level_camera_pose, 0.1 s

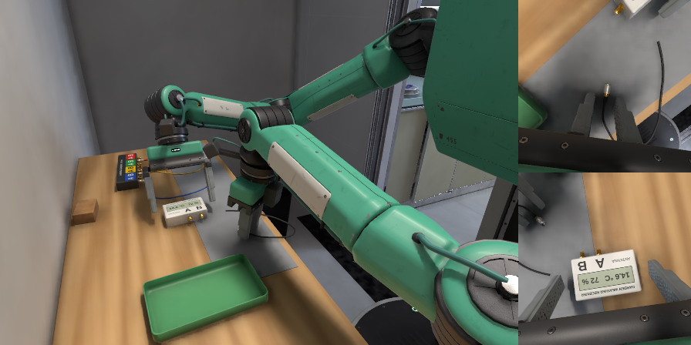R -159 368 611, 18 87 -47, -93 -1 -38, 110. L -21 381 538, -15 98 9, 47 -1 88, 26. Camera 404, 0 44 90, 100 0 0
R460592403518587453407499462110 L495595384485598509547499588026

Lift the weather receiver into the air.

R460595403518587453407499462110
